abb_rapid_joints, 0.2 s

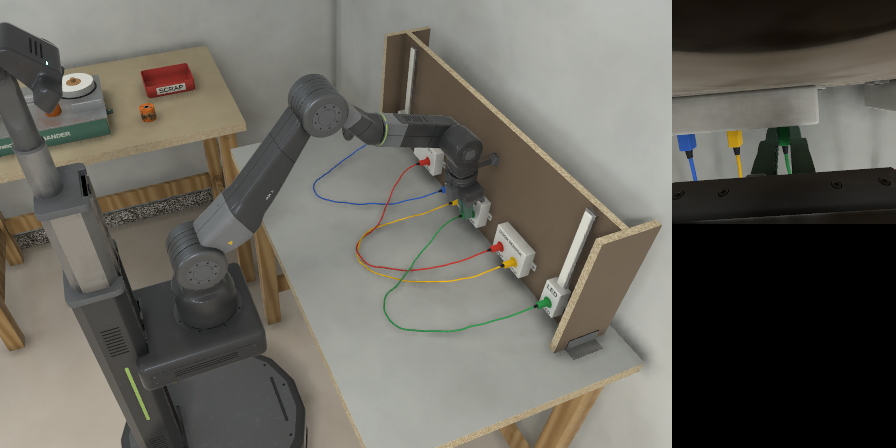R joints -2 51 57 0 60 2, 743 -44 897, 22 0 -97, 0 -100 0, 12. Torso joints 378. Base. Camera 9 -954 1902, 28 68 -68, 93 -38 0
MoveAbsJ [-1.8,50.6,56.6,-0.3,59.8,2.2], vmax, fine, tool0;
g_MoveTo 11.8;
Set_torso [377.9];
Set_base [0.0,0.0,0.0];

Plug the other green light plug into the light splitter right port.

MoveAbsJ [-1.8,51.5,55.1,-0.3,59.7,2.2], vmax, fine, tool0;
g_MoveTo 0.0;
Set_base [-0.1,0.0,0.0];
